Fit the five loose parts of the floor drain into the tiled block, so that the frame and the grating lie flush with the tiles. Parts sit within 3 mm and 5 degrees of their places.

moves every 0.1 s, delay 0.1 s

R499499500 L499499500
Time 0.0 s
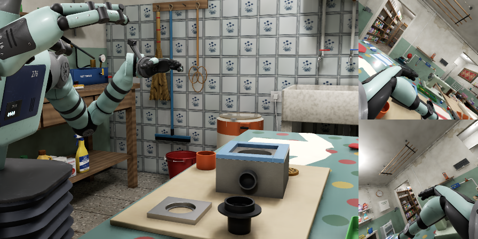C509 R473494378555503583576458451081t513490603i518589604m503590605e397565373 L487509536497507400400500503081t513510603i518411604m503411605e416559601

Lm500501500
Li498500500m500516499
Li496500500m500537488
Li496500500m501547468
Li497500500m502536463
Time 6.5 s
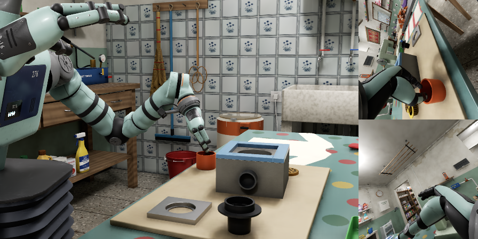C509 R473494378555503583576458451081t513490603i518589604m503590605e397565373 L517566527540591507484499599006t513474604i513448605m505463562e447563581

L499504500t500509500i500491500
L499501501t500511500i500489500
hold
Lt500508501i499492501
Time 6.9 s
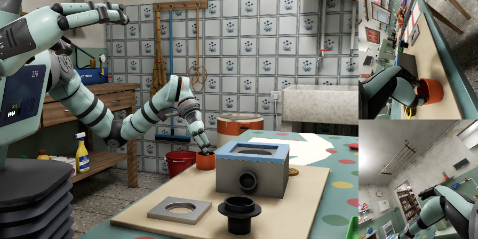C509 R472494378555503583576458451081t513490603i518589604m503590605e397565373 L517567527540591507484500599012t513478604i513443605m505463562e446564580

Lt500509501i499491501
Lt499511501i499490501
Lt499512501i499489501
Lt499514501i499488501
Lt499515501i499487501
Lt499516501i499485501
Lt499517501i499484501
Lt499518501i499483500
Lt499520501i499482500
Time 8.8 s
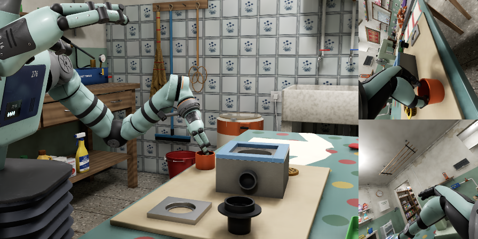C509 R473494378555503583576458451081t513490603i518589604m503590605e397565373 L517567527540591507484500599014t513480604i514443604m505463562e446564580

L503470494500503500500t500514501i499492501m500500499
L506462490500504500500t500511501i499494501e527477498
L508455487500505500500t500508501i499494501e532472494
L512456481500506500500t500505500
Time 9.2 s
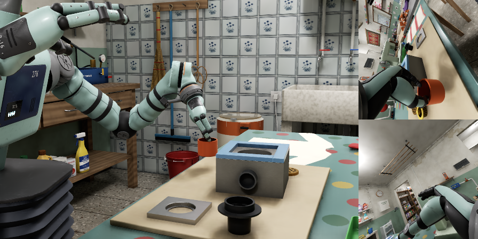C509 R473494378555503583576458451081t513490603i518589604m503590605e397565373 L519552523540591505489499599014t513481604i514445604m505463561e459552581

L517462474499507500500t500504500
L521473467499507500500
L525485461500507499500
L526495459500506499500e521492455
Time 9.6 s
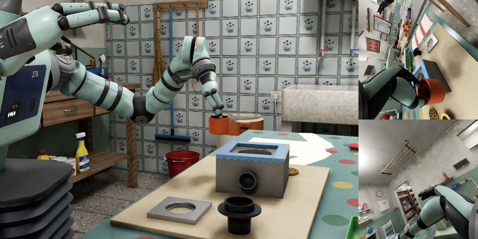C509 R473494378555503583576458451081t513490603i518589604m503590605e397565373 L526539513540592501498499600014t513480604i514444605m505463561e469543574

L526501458499506499500
L523505462499505499500
L519507470500504499500
L513507480500503499500
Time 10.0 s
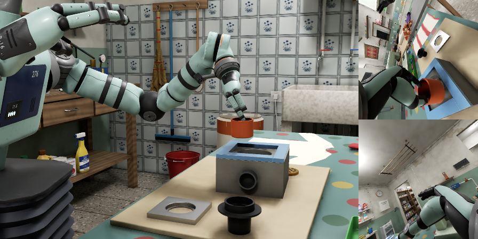C509 R473494377555503583576458451081t513490603i518589604m503590605e397565373 L538539494540592498507500600013t513479604i513443605m505463561e478538555

L507508489
L503506495
L500504499
hold
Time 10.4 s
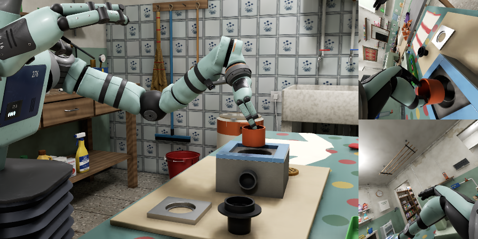C509 R473494377555503583576458451081t513490603i518589604m503590605e397565373 L543543488540592497510499600013t513479604i513443605m505463561e479538549

L499500501
hold
hold
L499500501
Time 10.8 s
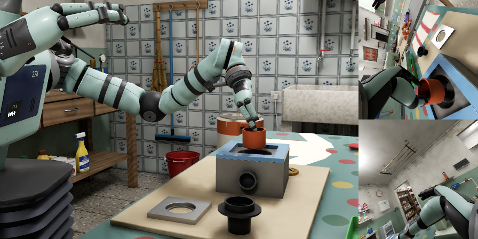C509 R473494377555503583576458451081t513490603i518589604m503590605e397565373 L543543488540591497510499600013t513479604i513443605m505463561e479538549

L499507501499500501500
L500515501498500502500
L501517502
L500517501
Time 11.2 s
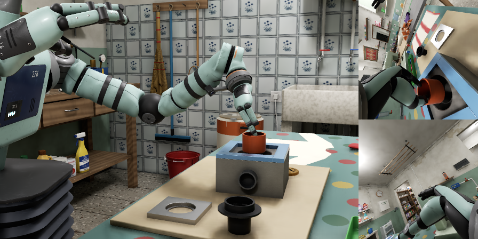C509 R473494377555503583576458451081t513490603i518589604m503590605e397565373 L543548488539592495510501600013t513479604i513443605m505463561e477541549

L499518501
L498520501
L498520501t500502500m500500501
L499519501t500501500i500498500
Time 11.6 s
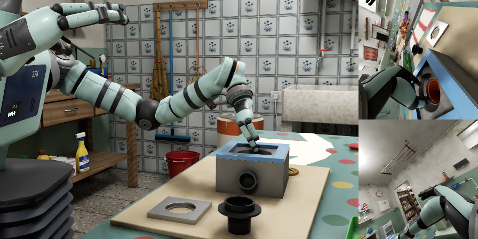C509 R473494377555503583576458451081t513490603i518589604m503590605e397565373 L543557488539592495510501600021t513484604i513438605m505463561e475546549

L500515501
L499511501
hold
L499504501500501501500i500496501
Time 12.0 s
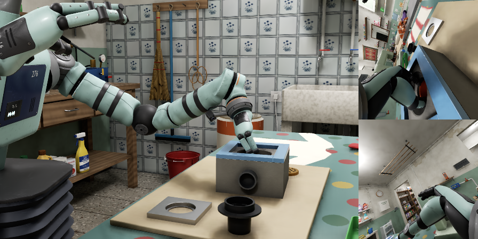C509 R472494378555503583576458451081t513490603i518589604m503590605e397565373 L543563488539592495510502600019t513483604i512440605m505463562e473548548

Lt500503501
Li501495501
Lt500499501i501500501
L500501501t500495500i501504500
L500499501501500500500
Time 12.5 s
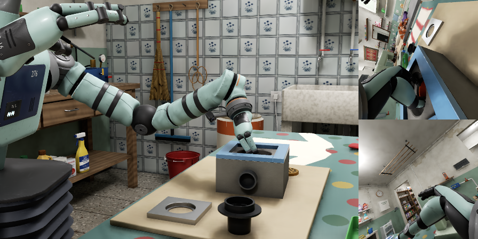C509 R472494377555503583576458451081t513490603i518589604m503590605e397565373 L543563488538592494510503599018t512482605i512440605m505463562e474548548

L500499501t500494500i501505500
hold
Lt501494499i501506499
Lt502480493i503518494m500500498
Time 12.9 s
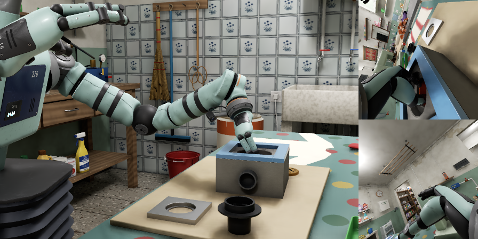C509 R473494377555503583576458451081t513490603i518589604m503590605e397565373 L543563488538592494510502599010t513476605i513444605m505463562e474548548

Lt500500499i500501500m499500500
Lt500496499i500503499m500500499
L499493501t499510503i498492503m500500501e501499495
L499485501
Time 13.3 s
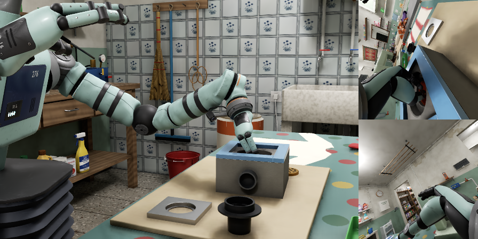C509 R472494377555503583576458451081t513490603i518589604m503590605e397565373 L543563488538592495510502599000t513469603i514451604m505463561e474548548

L498477499t500503501i500497501
L497471496t501492498i501507498m500500499
L494474485t500499500i500501500m500500501
L490483469
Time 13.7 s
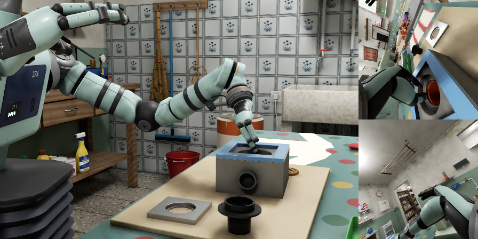C509 R473494378555503583576458451081t513490603i518589604m503590605e397565373 L543553486538592495510502599000t513470603i514451604m505463562e477543546

L487492458m500500501
L486498454500499499500
L485502454i500499500
L484504454500500499500
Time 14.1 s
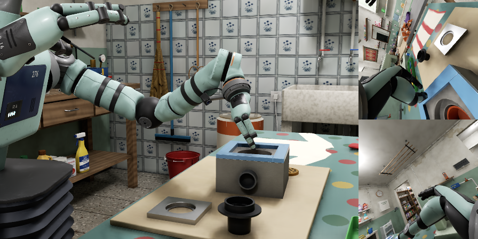C509 R473494377555503583576458451081t513490603i518589604m503590605e397565373 L538550467539592495509501600004t513473604i513449605m505463563e477541535

L484505454e502488478
L485506455e505480484
L486507456e503481478
L486507456500500499500
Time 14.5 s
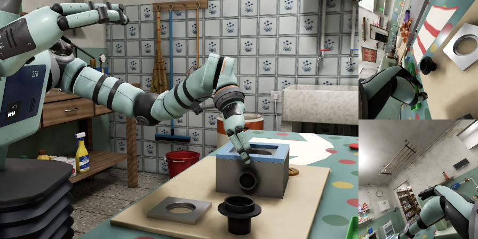C509 R473494377555503583576458451081t513490603i518589604m503590605e397565373 L532553448539592496510500600005t513473604i513448605m505463563e478536528

L486506460
L488505467
L491504477
L494502486
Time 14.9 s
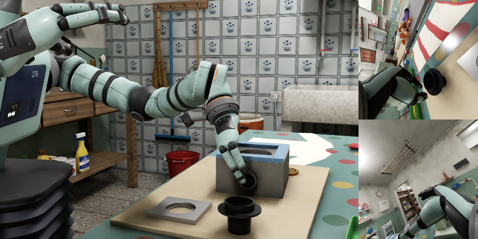C509 R473494377555503583576458451081t513490603i518589604m503590605e397565373 L526557429540592497510500600005t513473604i513448605m505463563e475531513

L496500492
L498499496
L498499499
hold
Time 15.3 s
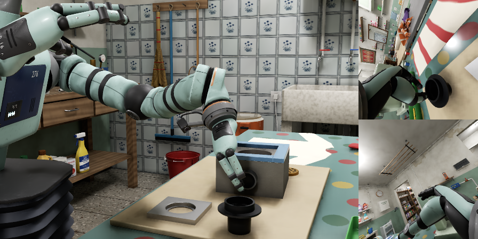C509 R473494377555503583576458451081t513490603i518589604m503590605e397565373 L526558425540592496510500600005t513473604i513448605m505463563e474530510

hold
L499498501
hold
hold
L498505502
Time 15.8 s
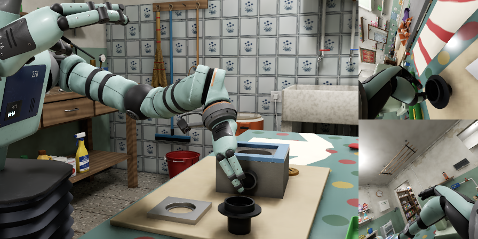C509 R473494377555503583576458451081t513490603i518589604m503590605e397565373 L526558425540592496510500600005t513473604i513448605m505463563e474530510

L498512503500500499500
L498513502
L499510502t500504500i500496500
L499505501t500510500i499491500
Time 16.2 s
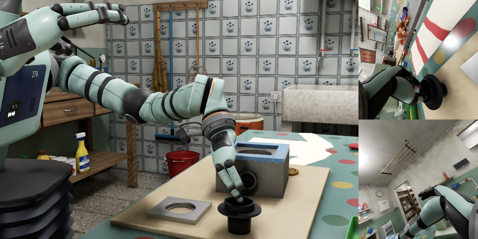C509 R473494377555503583576458451081t513490603i518589604m503590605e397565373 L525564425541591496510500600006t513474604i513447605m505463563e473533511

L498501501t500511500i499489500
hold
L499499502t500509501i500491501
Lt500510501i500491501
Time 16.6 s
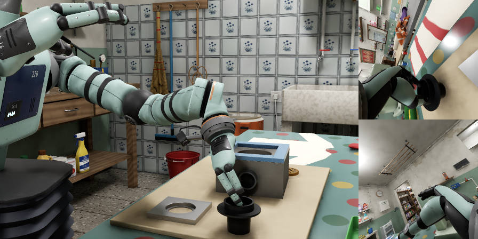C509 R472494377555503583576458451081t513490603i518589604m503590605e397565373 L525564425541591496510500600012t513477603i513443604m505463563e473533511

Lt500512501i500489501
Lt500513501i500488501
Lt499515501i499487501
Lt499516501i499485501
Lt499518501i499484501
Lt499519501i499483501
Lt499521501i499481501
Lt499522501i499480501
Lt499523501i498479501
Lt499525501i498477501
L499495503t499526500i498476500
L500488504t499528500i499475500
L502481510t499529499i498473499
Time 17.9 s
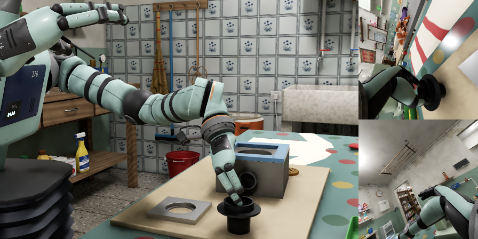C509 R473494377555503583576458451081t513490603i518589604m503590605e397565373 L525563425541591496509500600012t513478604i513444605m505463563e474533511

L504476519t499530499i498472499
L506472529t499531498i498470498
L508470536t499532498i498469498
L511472541t499534497i497470498e513491531
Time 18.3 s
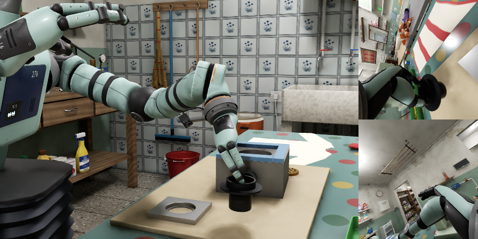C509 R473494377555503583576458451081t513490603i518589604m503590605e397565373 L528553435541591496510500600013t513479604i514444604m505463563e478532521

L512476544t499514501i498486501e512491534
L512479546t500511500i499490501
L512481547t500509500i499491501
L512482547i499493501m500500499
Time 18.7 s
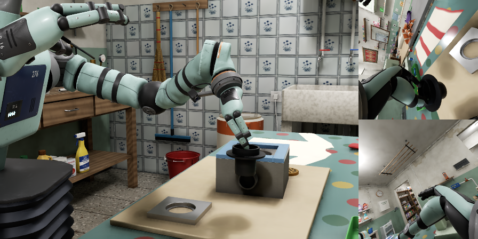C509 R473494377555503583576458451081t513490603i518589604m503590605e397565373 L533543454541591496510500600013t513479604i514445604m505463563e482529536

L512483547t499509501
L513486548
L513490548m500500499
L511496542
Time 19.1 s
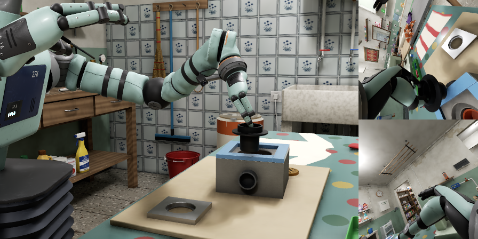C509 R473494377555503583576458451081t513490603i518589604m503590605e397565373 L539537475541591496510500600013t513480603i514445604m505463562e482528550

L508502534
L505504523
L503506513
L501505506
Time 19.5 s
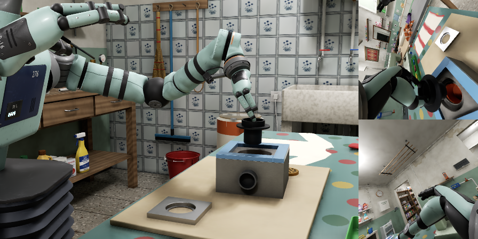C509 R473494378555503583576458451081t513490603i518589604m503590605e397565373 L542538488541591496510500600013t513480603i514446604m505463561e481529557

L499503502
hold
L499499501
hold
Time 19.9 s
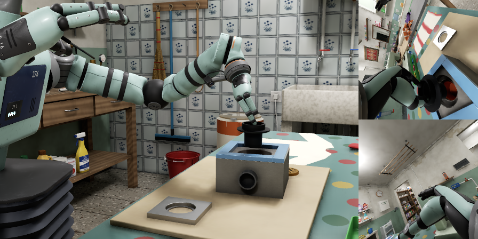C509 R473494377555503583576458451081t513490603i518589604m503590605e397565373 L543540488541591496510500600013t513480603i514446604m505463561e481530557

hold
L499507500
L500515499499500499500
L500519499
L500520500499500499500
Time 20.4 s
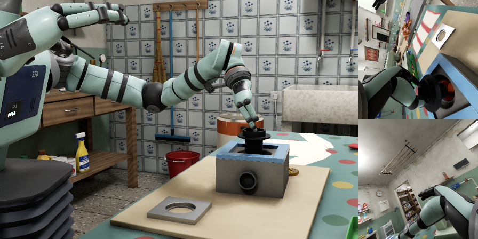C509 R473494377555503583576458451081t513490603i518589604m503590605e397565373 L543546488542591496510501600013t513480603i514446604m505463561e479534557

L499518500
L498515501
L499512501
L499511501
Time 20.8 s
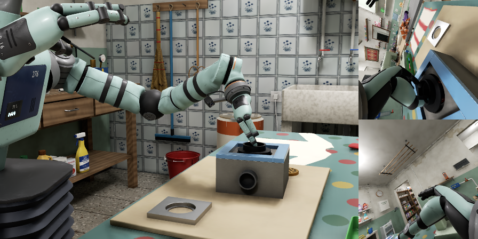C509 R473494377555503583576458451081t513490603i518589604m503590605e397565373 L543554487542591495510501600013t513480603i514446604m505463561e478538557

L499510501
L499508501
L499504501
hold
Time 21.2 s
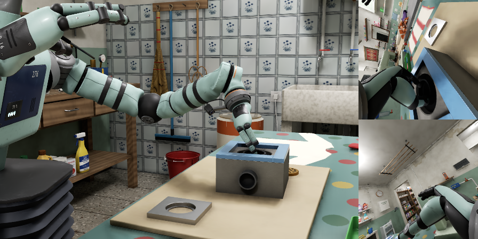C509 R473494377555503583576458451081t513490603i518589604m503590605e397565373 L543558487542591495510501600013t513480603i514446604m505463561e477540557

hold
Lt500505501i500504501
Lt500494499i501514497m500500499
Lt502480494i504524491m500500497
Lt503469488i506528484
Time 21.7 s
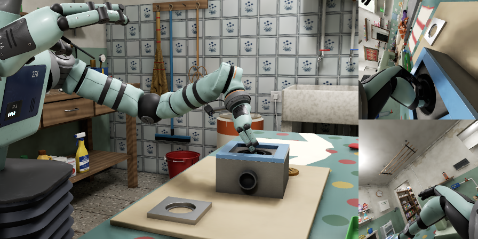C509 R473494377555503583576458451081t513490603i518589604m503590605e397565373 L543558487542591495510501600007t513479603i514454603m505463561e477540557

Li504518489m500500497
Lt499506503i497483506m500501503
hold
hold
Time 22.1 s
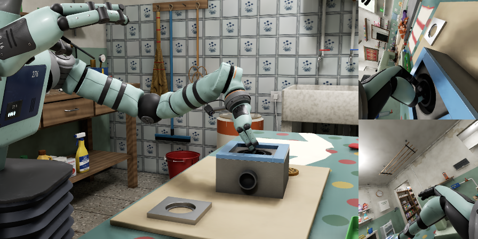C509 R473494377555503583576458451081t513490603i518589604m503590605e397565373 L543558487542591495510501600001t513472603i514453603m505464561e477540557

L499489502i499493502m500499501
L500480505t500503501i500495501m500499501
L503479519t500503500
L506484535e499494515
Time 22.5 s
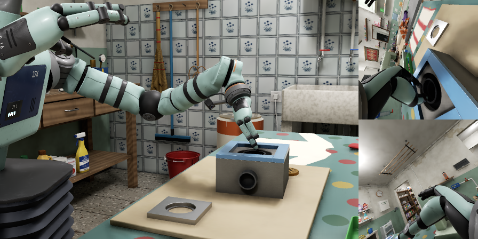C509 R473494377555503583576458451081t513490603i518589604m503590605e397565373 L544552491542591495510501600010t513477605i513445605m505463562e478537559

L509492545500500501500
L510501549
L510511549
L509518544
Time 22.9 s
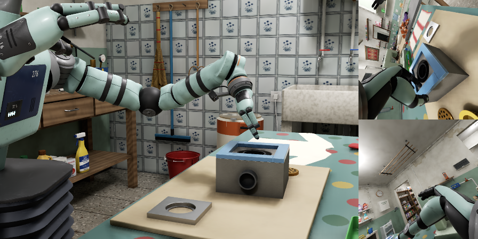C509 R473494378555503583576458451081t513490603i518589604m503590605e397565373 L548553511541591495510501600012t513478604i513444605m505463563e475537568

L507522535501499501500
L504522525
L502516515
L501510508
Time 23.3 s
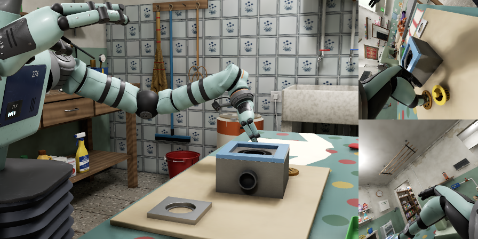C509 R473494378555503583576458451081t513490603i518589604m503590605e397565373 L551562523540591496509501600012t513478604i513444605m505463563e472540572

L500505504
L499502503
L499500502
hold
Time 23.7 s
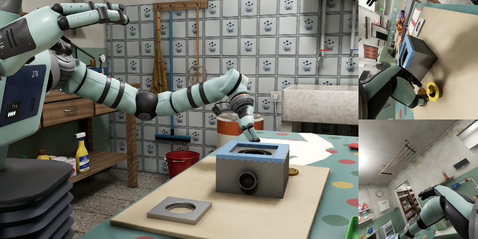C509 R473494378555503583576458451081t513490603i518589604m503590605e397565373 L551564524540591496509500600012t513478604i513444605m505463563e471540572

L499499500
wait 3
L499503500500501500500
L499508500
L499510500
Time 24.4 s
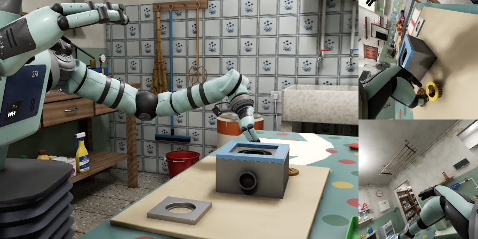C509 R473494378555503583576458451081t513490603i518589604m503590605e397565373 L551566524540591496510500600012t513478604i513444605m505463563e471541571

L499508501t500498500i500503500
L499504501t500495500i500505500
Li500505500
L499499500t500496500i500506500
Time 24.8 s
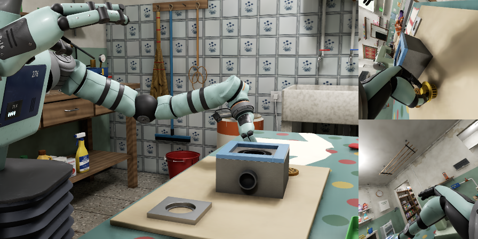C509 R473494378555503583576458451081t513490603i518589604m503590605e397565373 L551569524540591496510500600008t513475604i513447606m505463563e471542571

Lt500497500i500506500
Lt500497500i501506500
Lt500498500i501503499
L499497501t500497499i501505498m500500499
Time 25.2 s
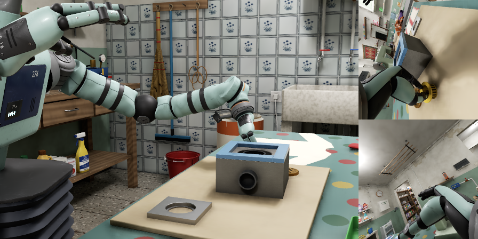C509 R473494378555503583576458451081t513490603i518589604m503590605e397565373 L551569524540591496510500600003t513473605i513452606m505463563e471543571

L499491500t501492498i501509497m500500497
L499483498500499500500t501491497i501509497
L497473495500495500500t501490497i501509497m500500497
L496465490500491500500m500500497
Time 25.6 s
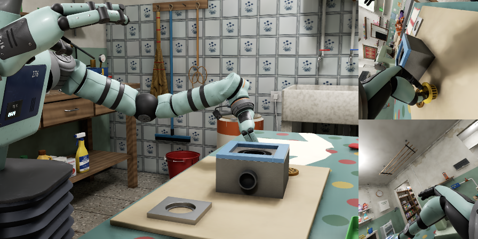C509 R473494378555503583576458451081t513490603i518589604m503590605e397565373 L551566524540591496509500600002t513472604i514453605m506463560e471541571

L495458484500488500500
L493454478500487500500m500500497
L491458469500486500500t501490497i502510497
L489466460499485500500t501489497i502511496m500500497e512488481
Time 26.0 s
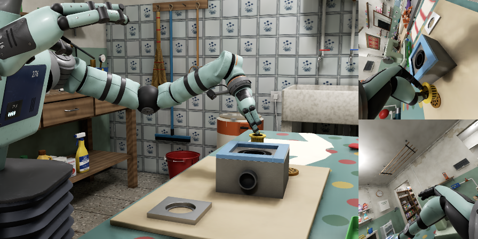C509 R473494378555503583576458451081t513490603i518589604m503590605e397565373 L549546515540591505489500599001t513472604i513453605m506463557e475532571

L488477455499484500500
L488487453500485500500m500500498
L489500459500488500500t502489496m500499498
L491511470499490500500
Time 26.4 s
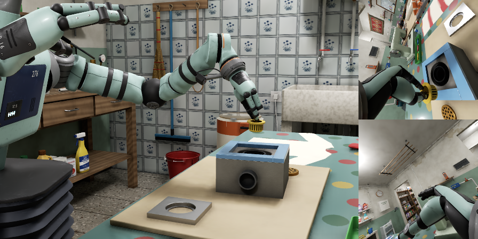C509 R473494377555503583576458451081t513490603i518589604m503590605e397565373 L544539495538591514467499594001t512472604i514454606m506463554e480529560

L494513483499494499500
L496510492499497499500
L498507497
L499504500
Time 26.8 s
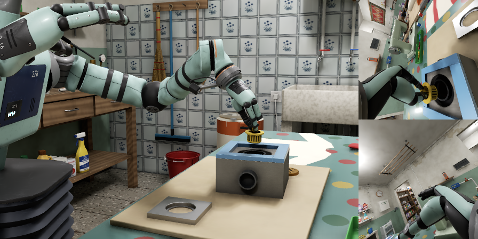C509 R473494378555503583576458451081t513490603i518589604m503590605e397565373 L542544488537591516459500591001t513472604i514454606m506462553e480533557

hold
hold
hold
L498505501499500499500
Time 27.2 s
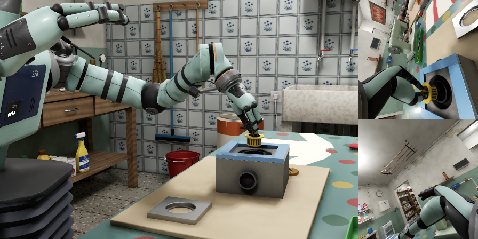C509 R473494377555503583576458451081t513490603i518589604m503590605e397565373 L543545488537591516459501591001t513472604i514454606m506462553e479533557

L498511501497500498500
L499513501497500498500
L499512502498500499500
L498511501
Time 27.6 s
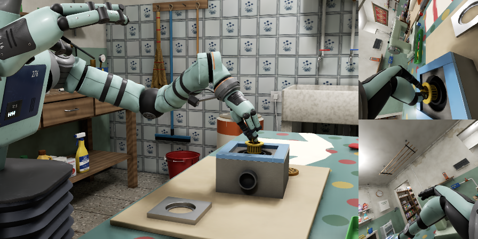C509 R473494377555503583576458451081t513490603i518589604m503590605e397565373 L542551488539591513459505591001t513472604i514454606m506462553e477538559

L499510501499500500500t503488497
L499509501
L499509501
L499509501
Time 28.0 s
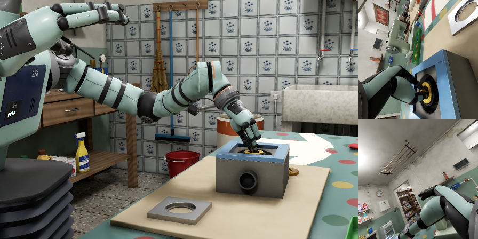C509 R473494377555503583576458451081t513490603i518589604m503590605e397565373 L542556488539591512459505591001t514472604i514454606m506462553e476541559

L499508501
hold
hold
L499499501
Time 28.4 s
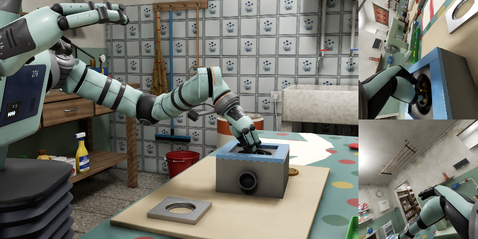C509 R473494377555503583576458451081t513490603i518589604m503590605e397565373 L542559488539591512459505591001t513471604i514453606m506462553e475542559

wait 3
Lt501494498i501506498
Lt500501500i500501500
Li500499500
Lt500501500i500499500
Lt501502500i500498500
